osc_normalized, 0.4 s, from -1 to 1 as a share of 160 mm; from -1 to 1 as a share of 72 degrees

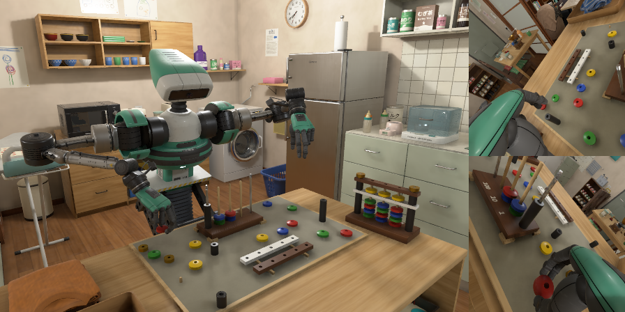R 390 -244 60, 1 0 -100, 87 50 1, 31, tips 15 23 124, 24 68 125, 6 69 125, -10 40 63, -21 40 57. L 473 267 243, 0 0 -100, -87 49 0, 96, tips 15 12 123, 24 -105 124, 6 -106 125, -10 -40 67, -21 -39 59. Base. Camera 1298 -607 557, -78 56 -27, 59 81 -2

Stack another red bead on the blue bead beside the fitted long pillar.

[0.067, 0.262, 0.506, 0.000, 0.004, 0.010, 0.67, 0.001, 0.010, -0.002, -0.001, -0.006, -0.003, 0.000, -0.008, -0.002, 0.001, 0.000, -0.018, -0.002, -0.002, -0.015, 0.000, 0.000, 0.000, 0.000, 0.000, 0.000, -1.00, 0.000, 0.000, 0.000, 0.000, 0.000, 0.000, 0.000, 0.000, 0.000, 0.000, 0.000, 0.000, 0.000, 0.000, 0.000, 0.000, 0.000, 0.000]
